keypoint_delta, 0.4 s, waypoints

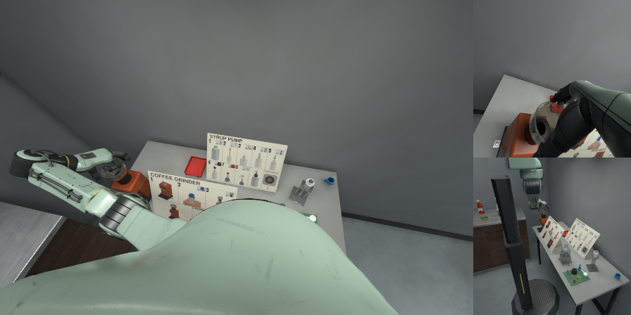R -546 667 366, 0 100 0, 61 0 79, 110, tips 19 -9 149, 30 121 150, 8 121 150, -13 48 79. Base. Head 12 57. Camera 961, 0 84 54, 100 0 0

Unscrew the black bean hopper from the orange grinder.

R500499500503501503497501496t500503500i500497500m500497500r500500500 B500500500 E500500
